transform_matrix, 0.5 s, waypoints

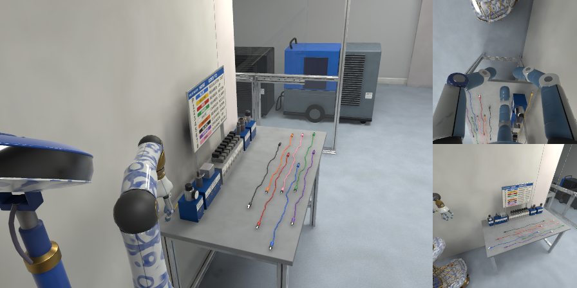R 400 3 1210, 0 -1 -100, 79 62 -1, 33, tips 0 -24 146, 21 12 146, -21 12 146. Base. Camera -547 -147 1928, 89 -4 -45, -8 -99 -7
matrix: -0.616 0.788 -0.005 0.400 0.788 0.616 -0.008 0.003 -0.004 -0.009 -1.000 1.210; gripper: 0.033; thumb: 0.000 -0.024 0.146; index: 0.021 0.012 0.146; middle: -0.021 0.012 0.146
base: 0.000 0.000 0.000

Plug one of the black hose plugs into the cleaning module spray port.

matrix: -0.616 0.787 -0.005 0.400 0.787 0.616 -0.008 0.004 -0.004 -0.009 -1.000 1.210; index: 0.022 0.012 0.147; middle: -0.021 0.012 0.147
base: 0.010 -0.130 0.163
